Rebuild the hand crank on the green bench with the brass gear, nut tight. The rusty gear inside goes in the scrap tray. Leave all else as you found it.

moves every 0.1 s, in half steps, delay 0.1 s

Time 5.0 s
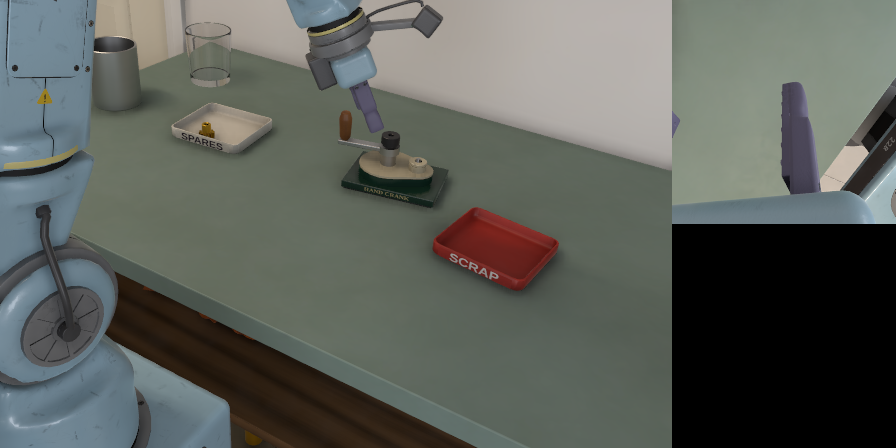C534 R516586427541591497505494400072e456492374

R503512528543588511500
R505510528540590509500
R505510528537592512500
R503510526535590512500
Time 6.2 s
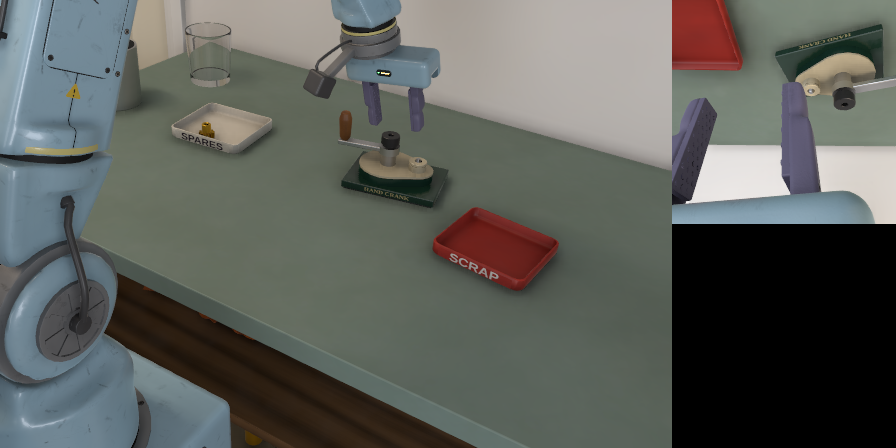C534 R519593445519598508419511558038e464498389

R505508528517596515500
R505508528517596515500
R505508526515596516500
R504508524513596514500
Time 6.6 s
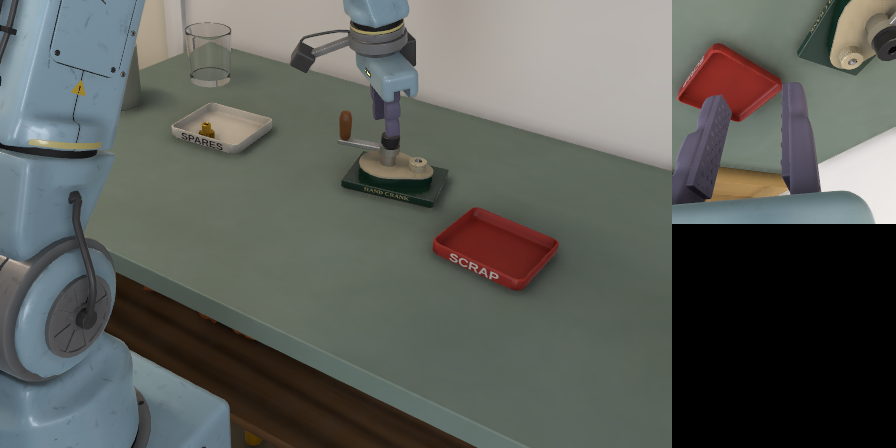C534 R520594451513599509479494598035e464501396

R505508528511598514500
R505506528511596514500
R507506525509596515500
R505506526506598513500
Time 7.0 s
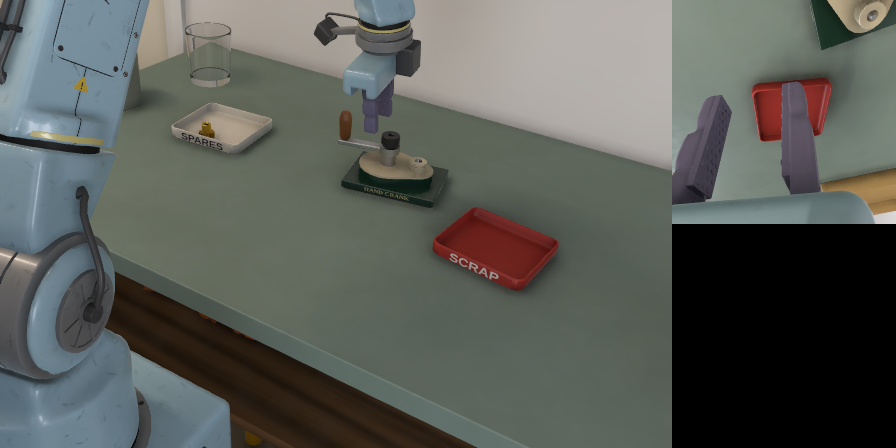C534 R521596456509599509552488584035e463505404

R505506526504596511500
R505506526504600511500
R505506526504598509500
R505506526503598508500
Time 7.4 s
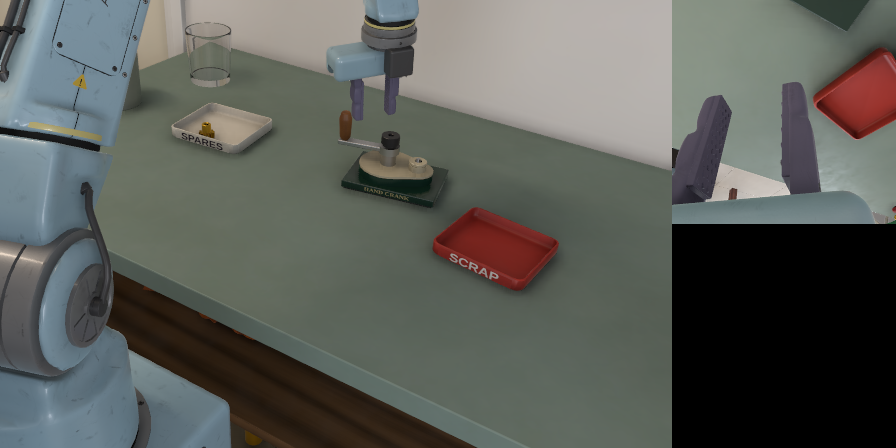C534 R523597462506600507596493525035e460510414

R507506525501600508500
R507506525501598508500
R507506525501598508500
R505506526501600506500
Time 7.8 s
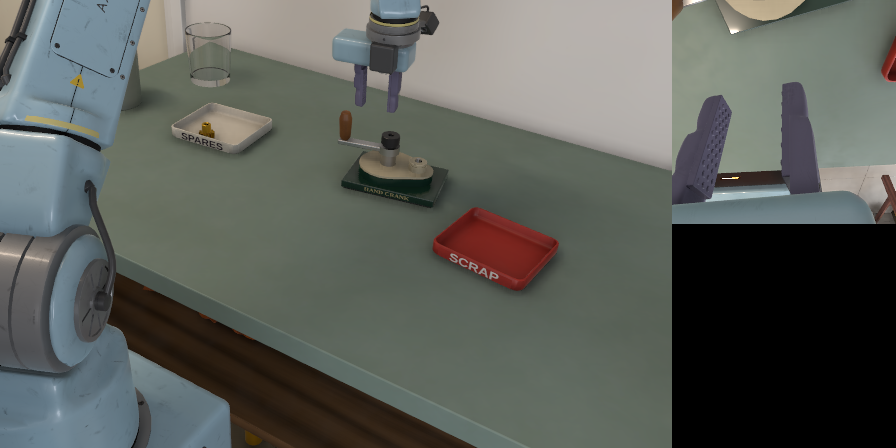C534 R524598468504600504588499452035e456518425

R505506526499598504500
R505506526499598504500
R506512523499594504500e480574558
R505518519499586504500e474596568
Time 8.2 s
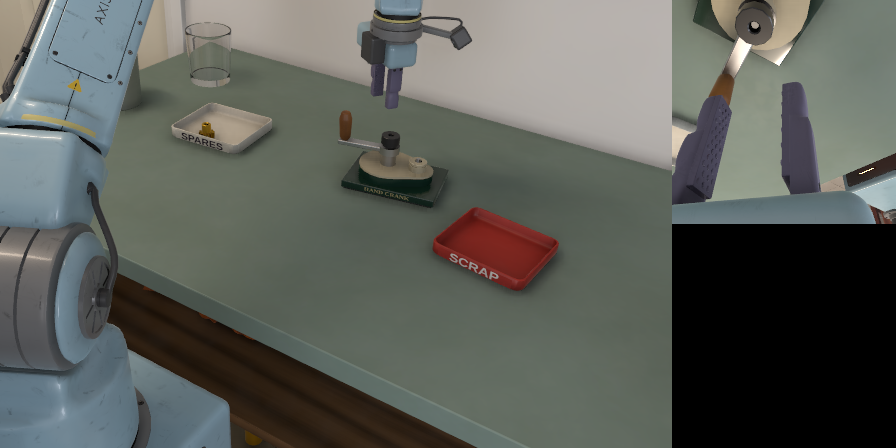C534 R525599473501600501531501405035e453529435

R501530518498560502500e479588555
R501536508498532500500e488564537
R502524502500512500500e493536519
R500508500500504500500e497512507
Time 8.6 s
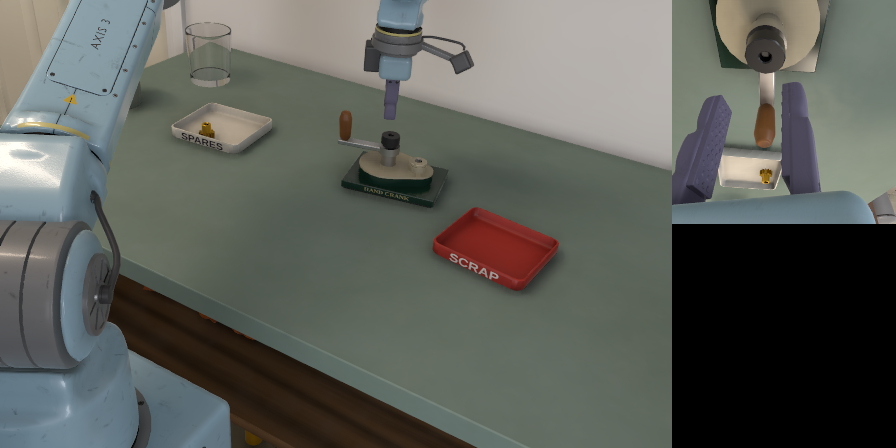C534 R526606476500600500492500400035e449547447

hold
hold
R502512498
R505524495e500524510
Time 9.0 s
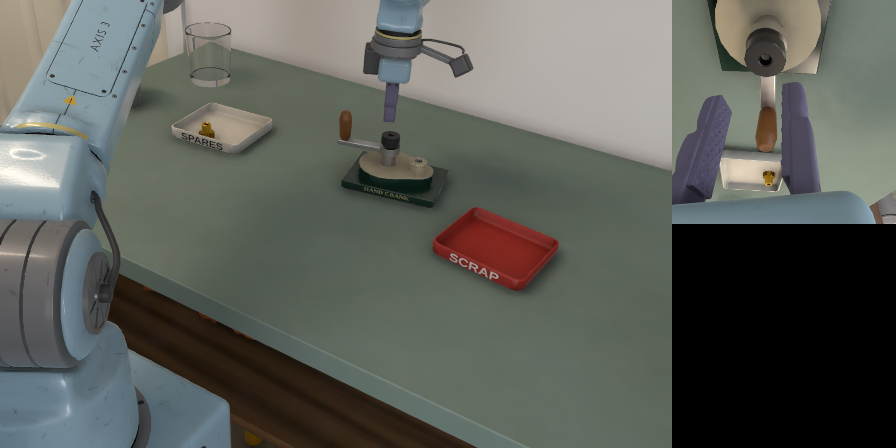C534 R526606476500600500491500400035e449548448

R507538495e497544519
R508542497e497548519
R504536497e497544517
R502524498500500500494e496532511
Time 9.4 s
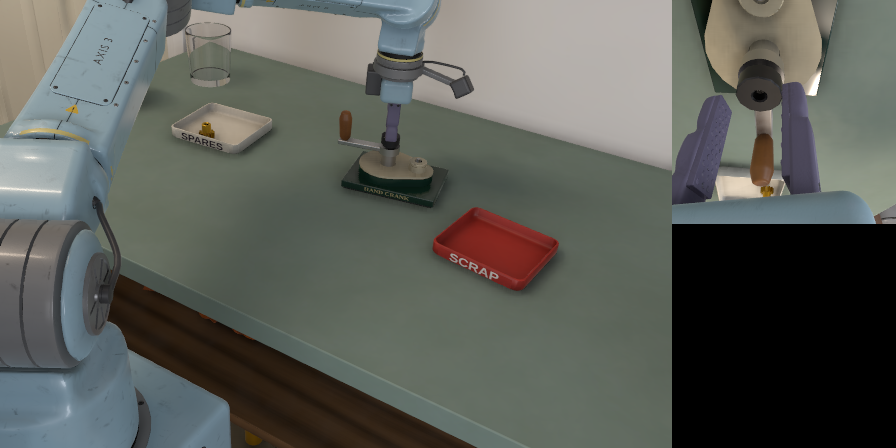C534 R527614475500600500491500400035e449556451

R500512502e497520507
R501504504e497516505
R500502502
hold
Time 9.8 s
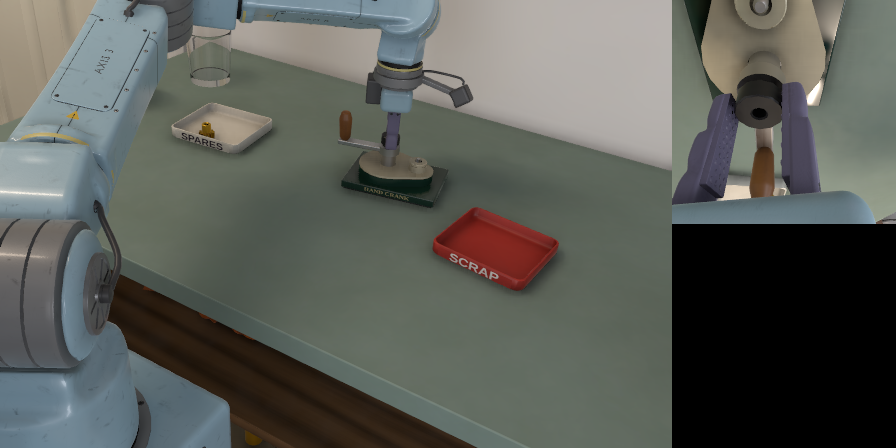C534 R527617476500600500491500400029e448562453

hold
R500498502500500500471
hold
hold
hold
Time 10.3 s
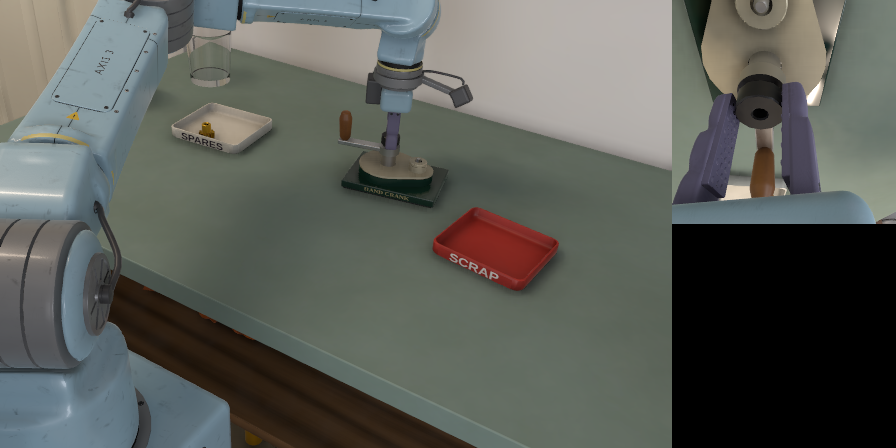C534 R527617476500600500491500400028e448562453

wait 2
R500500500
R500502500
R500504500500498500500
R500504500500486500500
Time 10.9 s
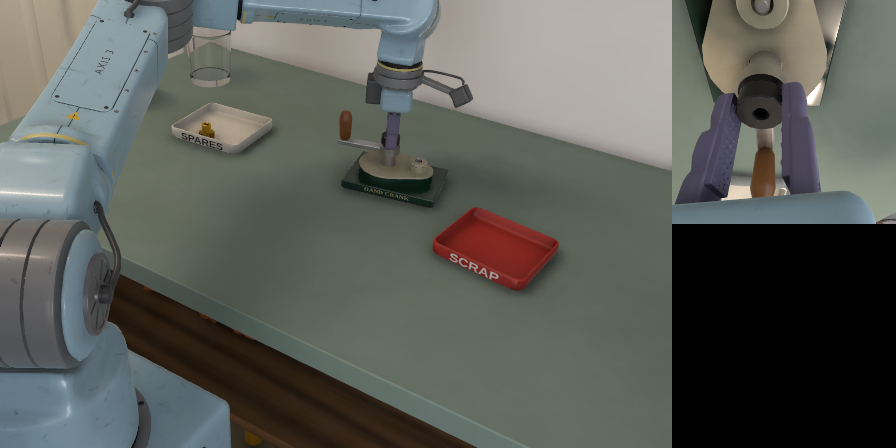C534 R527617476500600500491500400027e448562453

R502504500500474500500
R502504500500468500500
R504502499500468500500
R504502499500468500500
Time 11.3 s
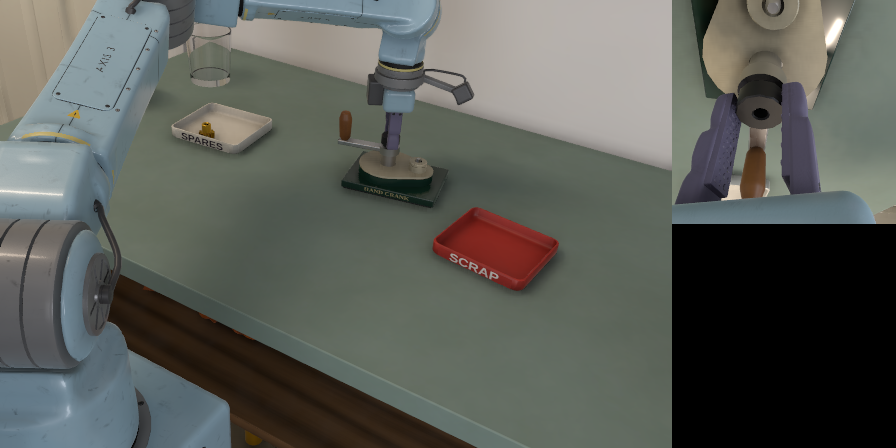C534 R528617476500600500506500400027e449560452

R504502499500470500500
R502500500500480500500
hold
hold
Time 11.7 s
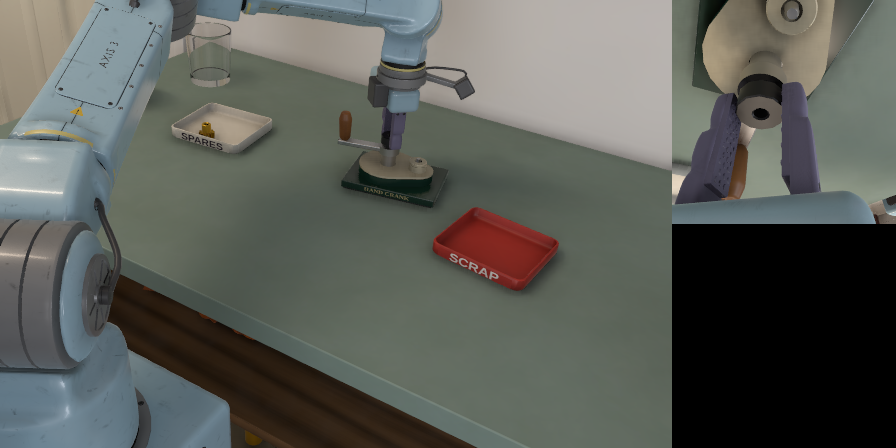C534 R528617476500600500525500403027e450557451

R502500500500476500500
R504500501500448500500
R507500505500420500500
R509500506500398500500
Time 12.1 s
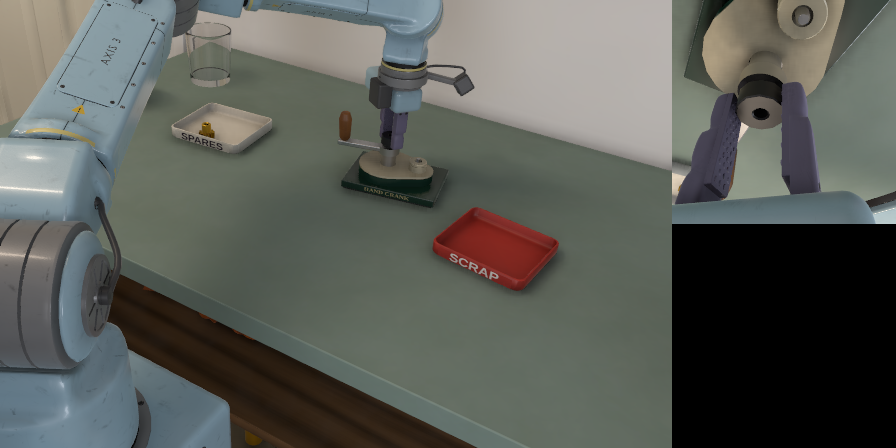C534 R529617476500600500543500410027e451555450

R508500509500388502500
R506500511498384500500e529466481
R504500511498386500500e527470481
R502500512500386502500e529470479
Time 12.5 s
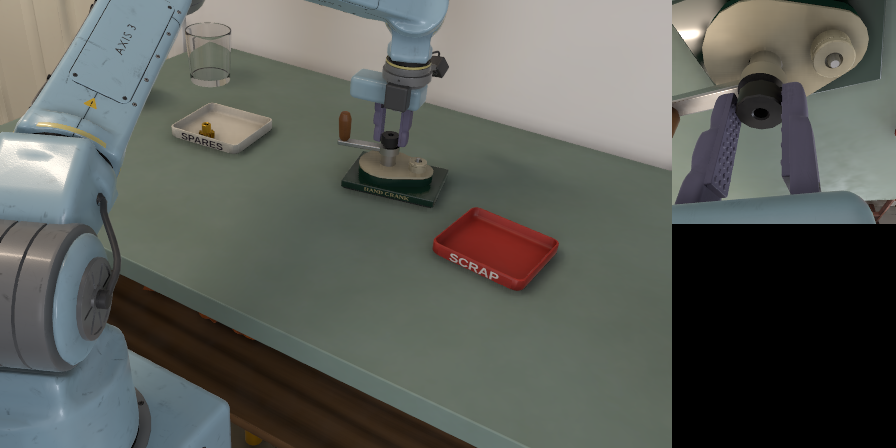C534 R531616478501600500595499469027e457547446

R498500511500386500500
R496500511498388500500
R494500509498386500500
R493500507500388500500
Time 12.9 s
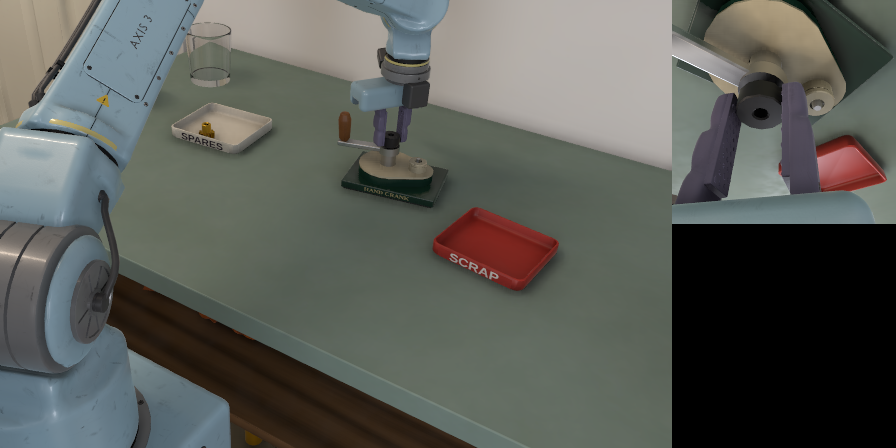C534 R530616481500600500585500553027e463540441

R491500506498388500500
R491500504498386500500
R490500502500388500500
R489500498500388498500
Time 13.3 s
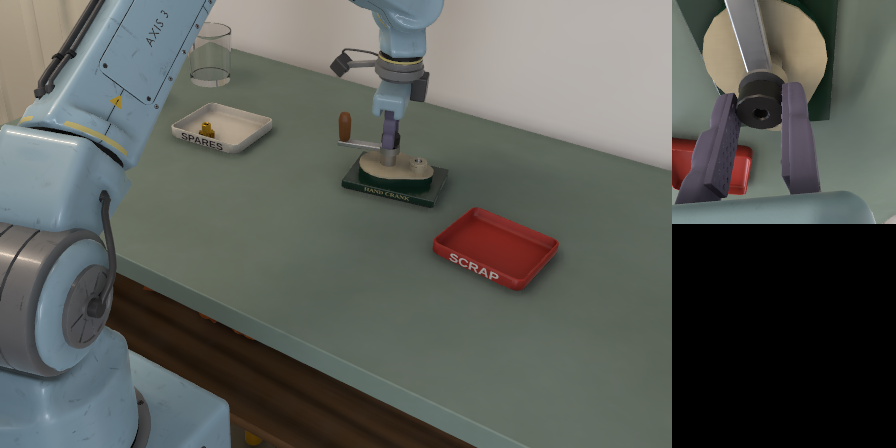C534 R528616483500600500514500599027e469534436

R489500496500386498500
R491498494500388500500e518482476
R492498491500386500500
R494498491500386498500
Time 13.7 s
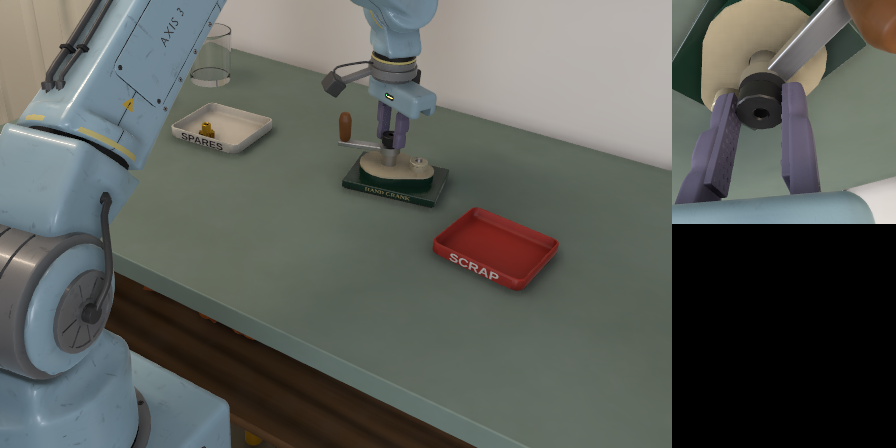C534 R525616482499600500434499575027e473530430

R496498489500386500500
R498498488500388500500
R500498490500388500500
R502498489500388500500
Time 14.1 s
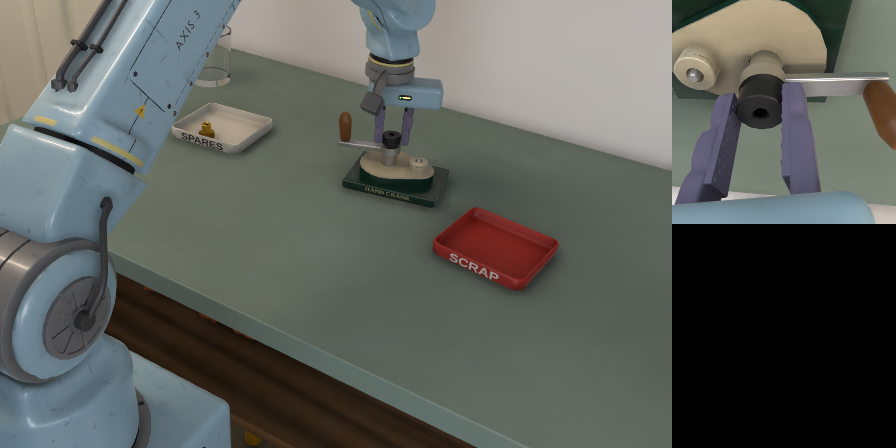C534 R524616479500600500400500498027e480526424

R506498491502386500500
R506498491502386500500
R509498492500390500500
R509498494500392500500
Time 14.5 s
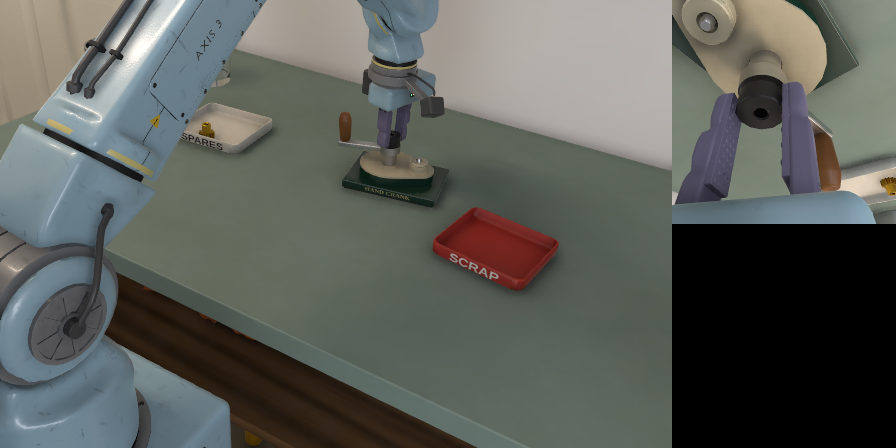C534 R526616477500600500437500423027e487525418

R512498498502390500500
R510498500500392502500e528506485
R511498502500392502500
R511498504502392502500
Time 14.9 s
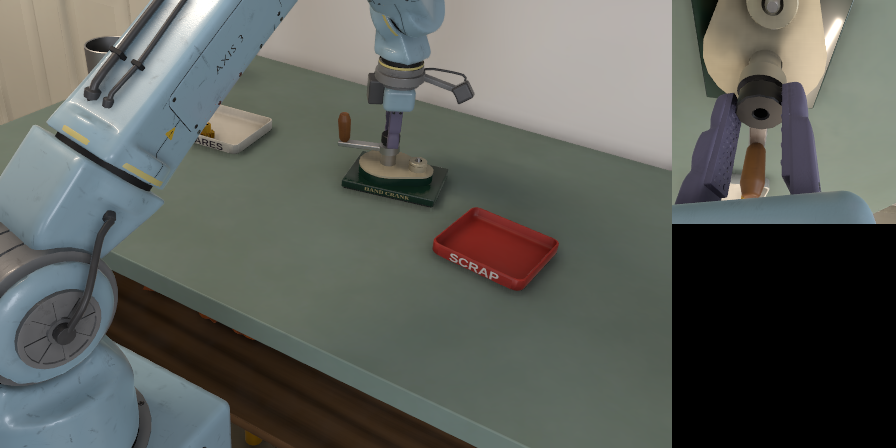C534 R528616476500600499513499401027e494526414

R509498503500416502500
R504500501500452502500e530514485
R502500502500470502500e546522473
R500500500500474502500e559532465
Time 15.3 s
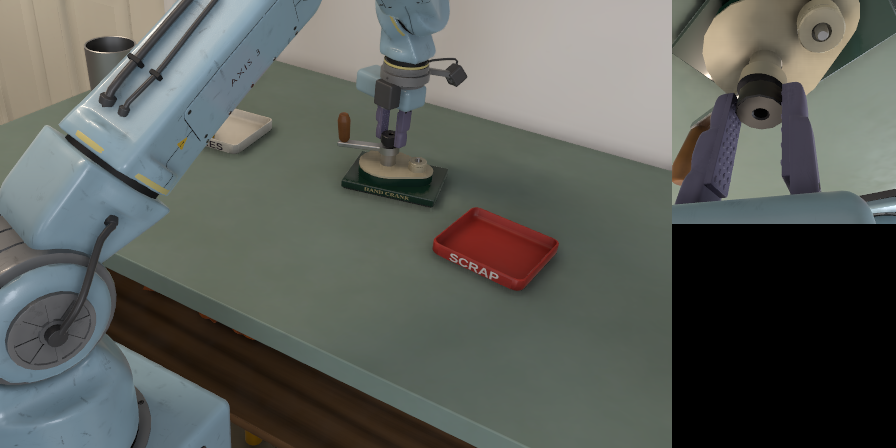C534 R530616477501600500568499427027e500529411

R500500500500476502500e568544461
R502498500500484502500e552536472
R502498502500494502500
hold
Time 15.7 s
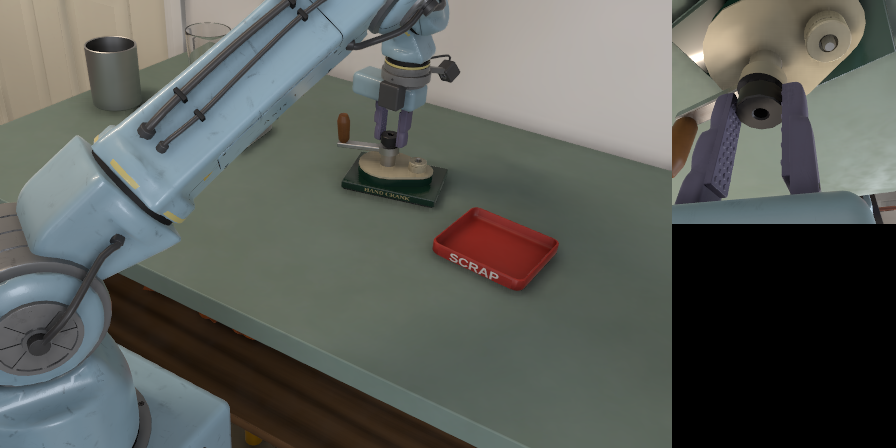C534 R530616477501600500580499440027e512536404

hold
R498498500500500502511
hold
R498500500
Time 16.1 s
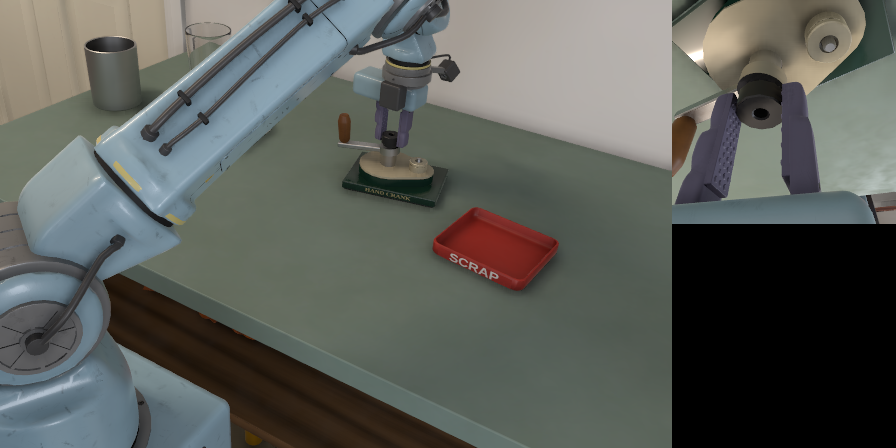C534 R530616477501600500580499440028e513536404

hold
hold
R502500500
R506500497e511508492
R505502493500522500500e508504490
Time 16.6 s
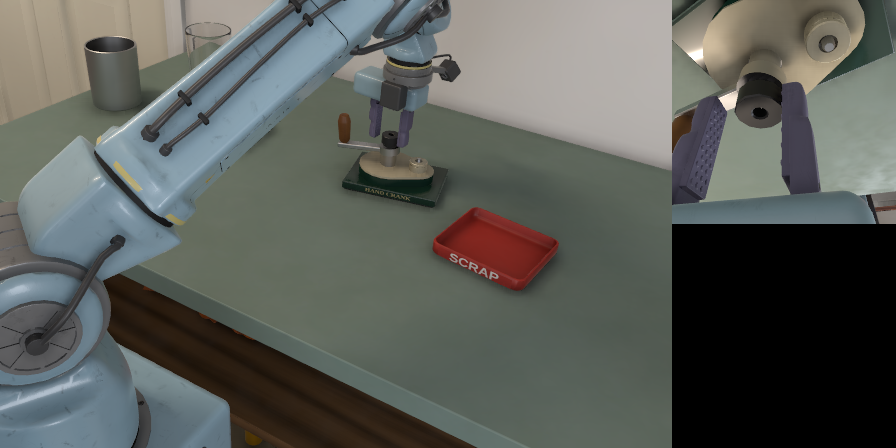C534 R531616477500600500580500440038e513537404

R498502490500552500500
R488500492500576500500e478474504
R487500494500590500500e469470510
R487500494500596500500
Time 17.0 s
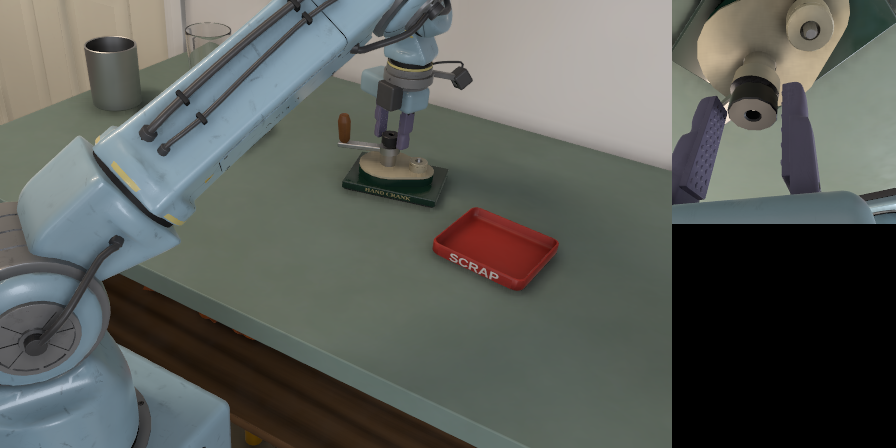C534 R530616475500600500555500416038e512535403

R485500497500600500500
R484498501500600500500
R484500503500600500500
R487500504500602500500
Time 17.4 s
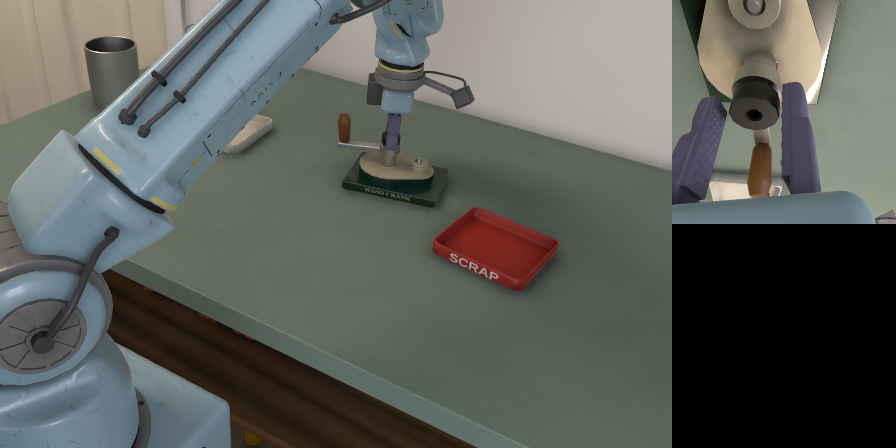C534 R527616475500600500484500401038e506530405

R487500508498604500500
R488500512498606500500
R490500514500606498500
R493500516500608498500
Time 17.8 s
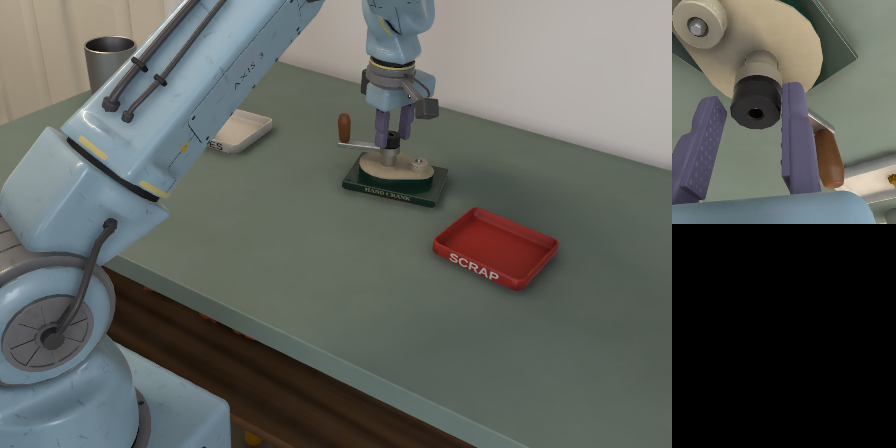C534 R524616477500600500418500442038e499527410

R497500517500610500500e478502524
R501500518500612500500
R505500515500610500500
R505500515500610500500
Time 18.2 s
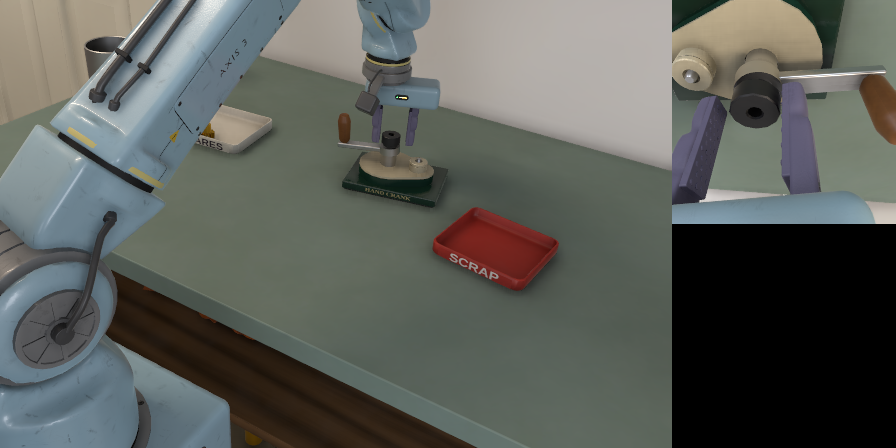C534 R524616480500600500402500522038e494527415

R510500512500608500500
R514500512500610500500
R514502508500610500500
R515500505500610500500
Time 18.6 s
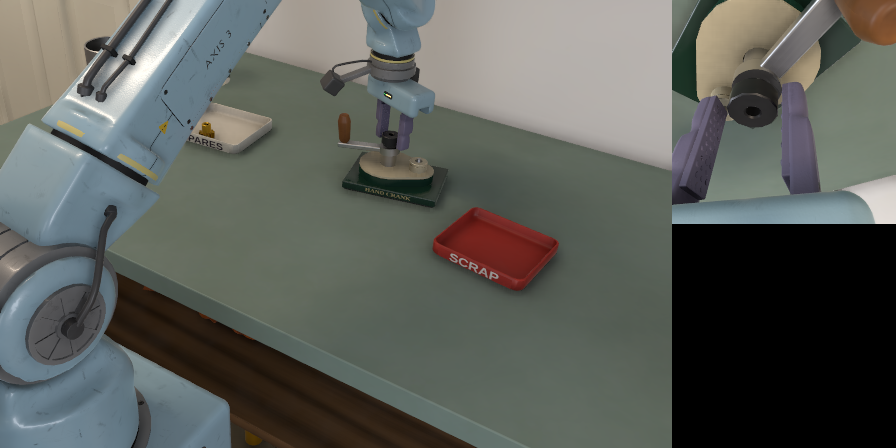C534 R526616483500600500452500588038e488528421

R518500501500610500500
R518500497500612500500
R515500493500610500500
R515500491500610500500e486504513
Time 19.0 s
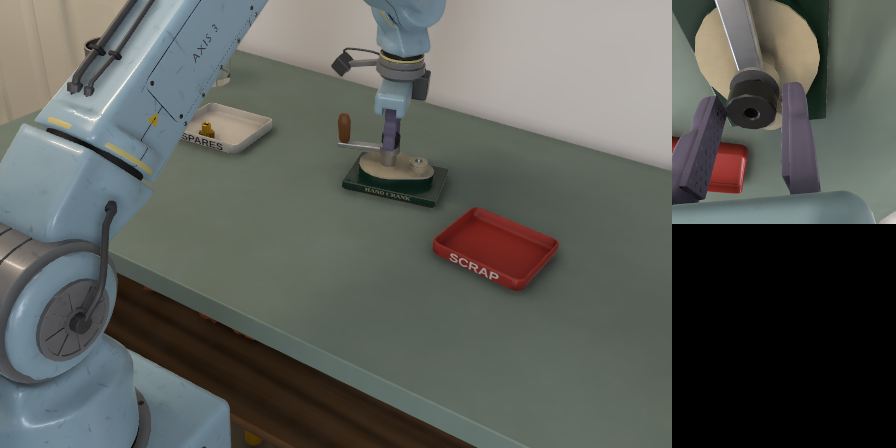C534 R529616483500600500534500594038e484530426

R512500488500610500500e486504511
R509500484500612500500
R503500485500608500500
R503500483500610500500
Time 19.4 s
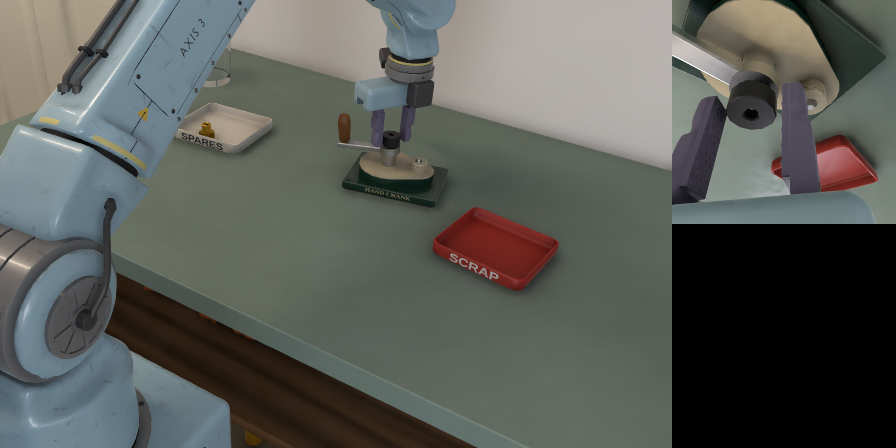C534 R532616481500600500593500537038e479531428

R499500482500612500500
R495500485502610500500
R491500485500608500500
R490500488500606500500
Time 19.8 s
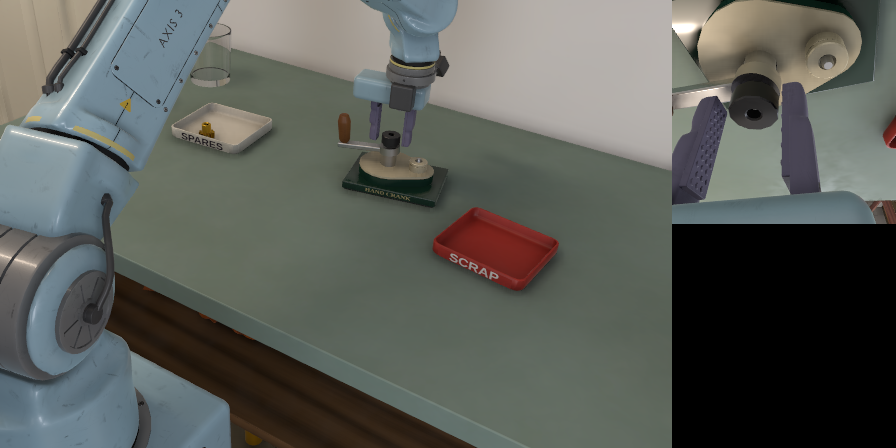C534 R531616477500600500589500454038e472532432

R490500492500588498500
R493500495500562498500
R493500495500550500500
R491502497500548500500
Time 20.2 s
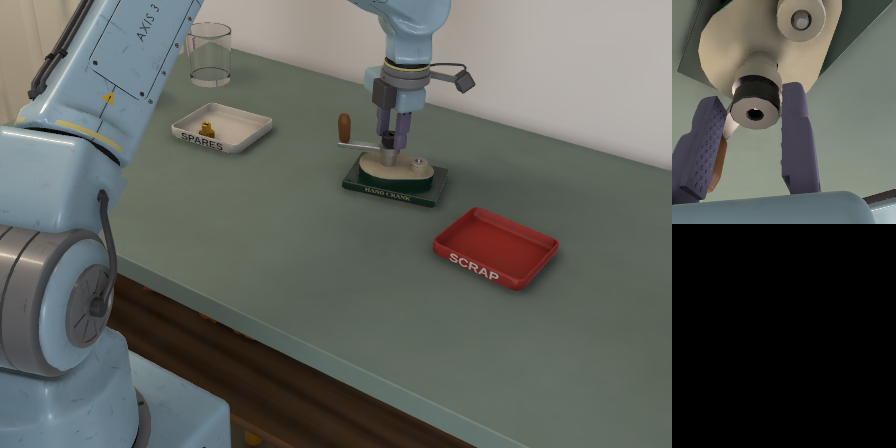C534 R530616475500600500542500409038e465533436

R493502497500548500500e459534534
R493502497498548500500e440566553
R492502499500548500500e437584558
R492500501500538500500e451578545
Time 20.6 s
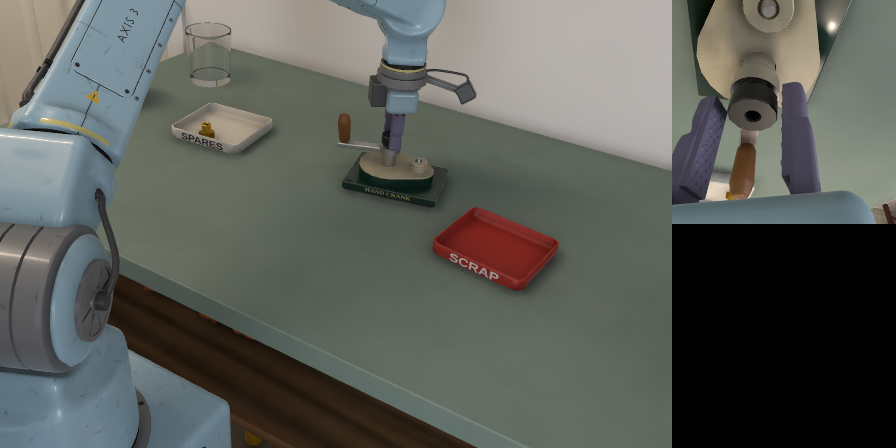C534 R528616474500600500506500400038e456541443

R496498503500518500500e476544523
hold
hold
hold
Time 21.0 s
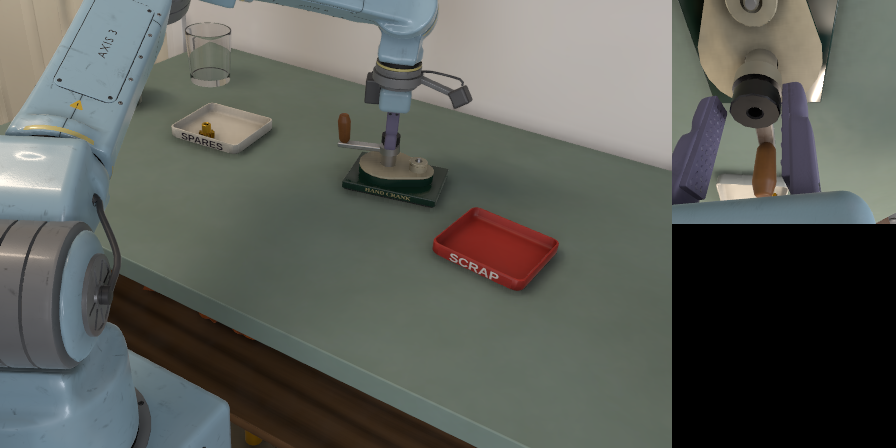C534 R527616475500600500488500401038e450551449

R502500502500500500493
R503500506500500500462
hold
hold
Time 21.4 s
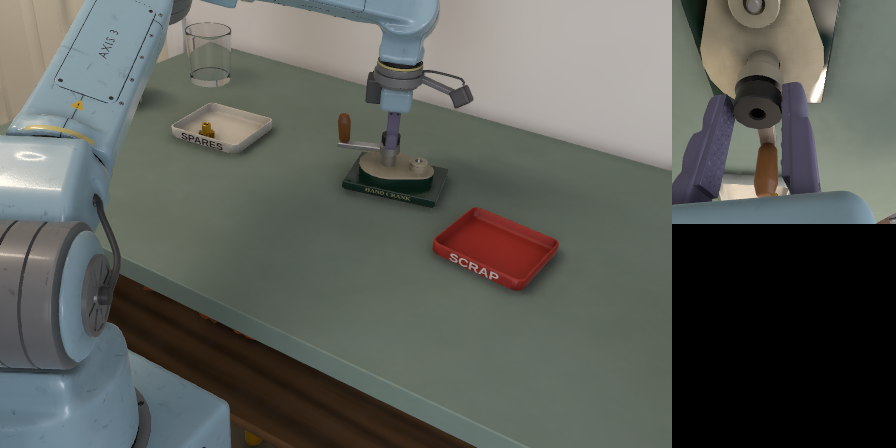C534 R527616475500600500488500401028e451552449

hold
R500502500500496500500
R502502500500482500500e497514507
R504502499500464500500
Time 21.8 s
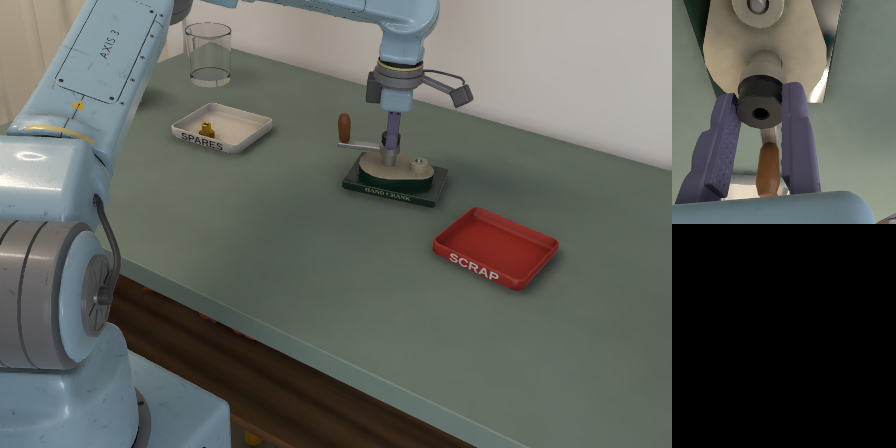C534 R527616476500600500489500401027e451552449

R506502501500442500500
R509502503500422500500
R511502504500404500500
R511502506500392500500
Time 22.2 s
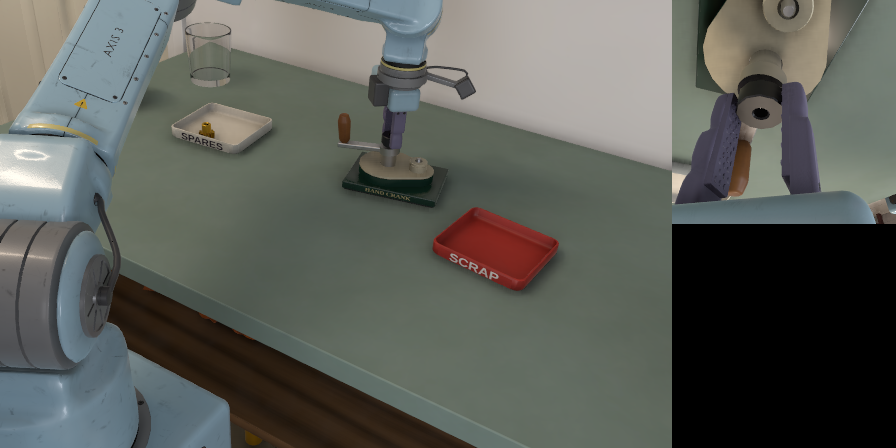C534 R529616476500600500531500405027e453549448

R510502508500388500500
R508502509500390500500
R504502511500390500500
R502502512498388500500
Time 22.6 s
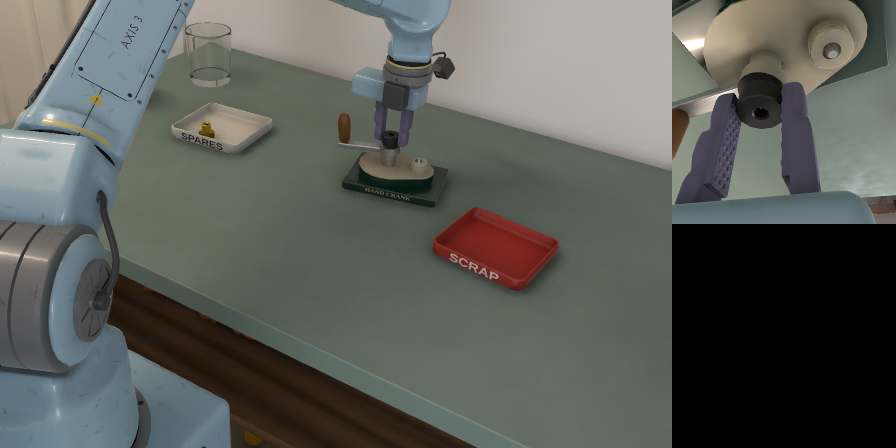C534 R531616478500600500591500459027e460542443

R500502510500390500500
R498502511500388500500
R496502509498388500500
R494502509500390500500
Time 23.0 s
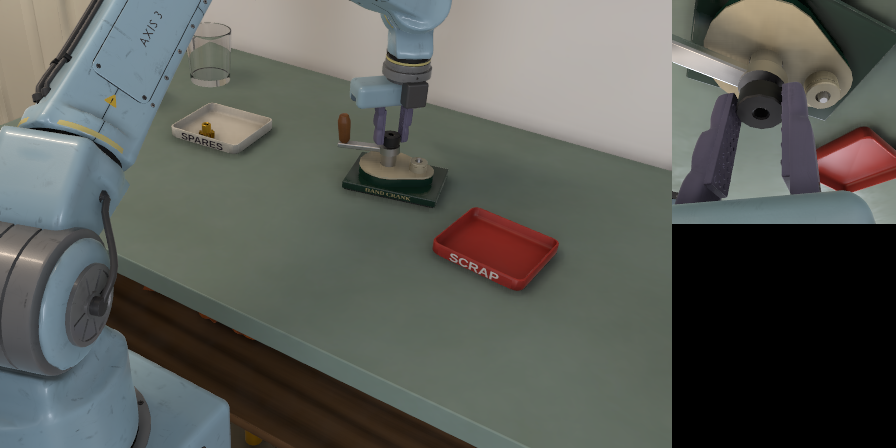C534 R530616480500600500591500541027e467536438

R493502507500390500500
R491502506500388500500
R491502504500388500500
R490502502500388500500
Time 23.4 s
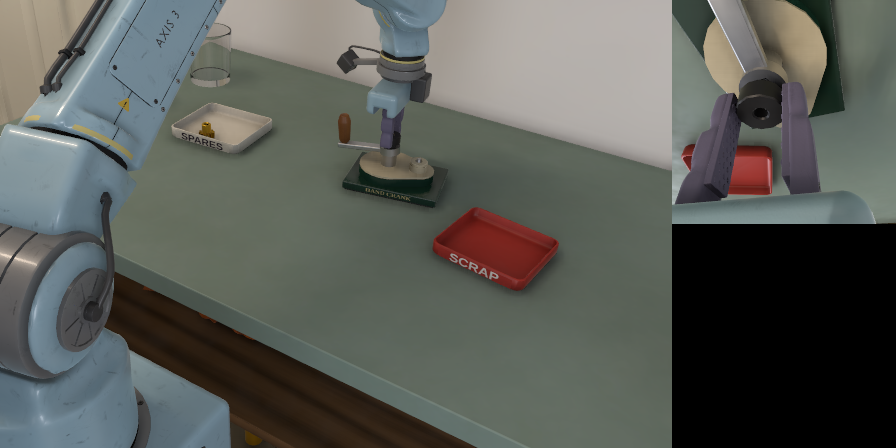C534 R528616482500600500530500595027e472532433

R491502497500388500500
R491502496500392500500
R493502493500390500500
R492502491500388500500
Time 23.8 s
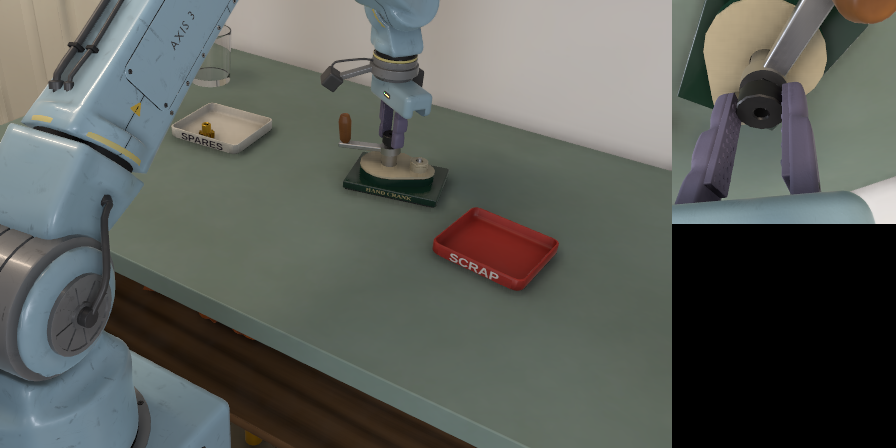C534 R526616482500600500449500586027e477529427

R494502491500388500500
R496502489500390500500
R500500488500388500500
R502500489500388500500
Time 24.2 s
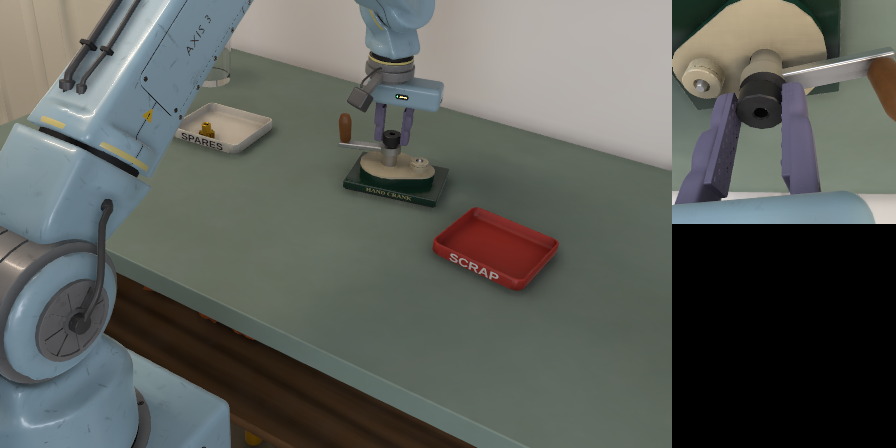C534 R524616479500600500402500518027e483526421

R504500489500390500500
R506500491500388500500
R507500493500390500500
R509500494500388500500
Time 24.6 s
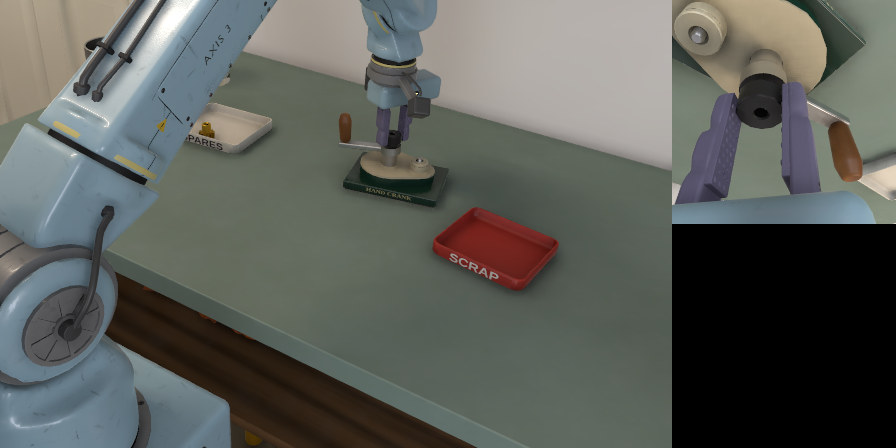C534 R525616477500600500421500438027e490525416

R509500496500390500500
R510500498500394500500
R510500500500394500500
R511500502500394500500
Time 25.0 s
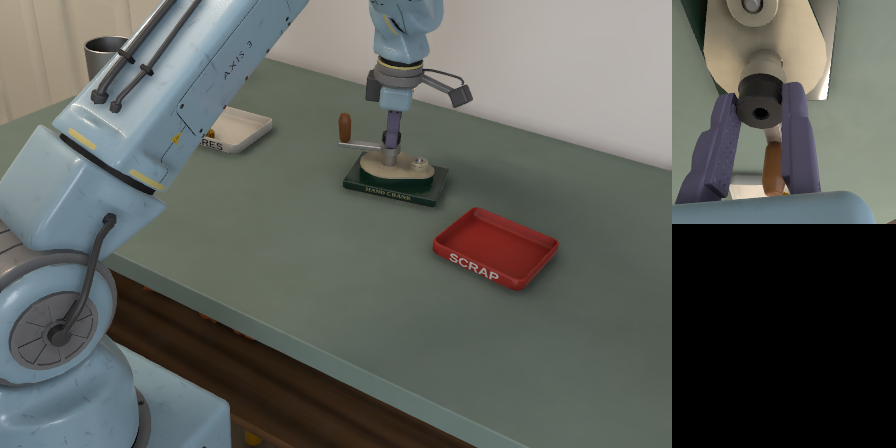C534 R528616476500600500493500400027e497527411

R509500503500400500500
R509500504500410500500
R505500503500434500500
R502502502500460500500e536522483
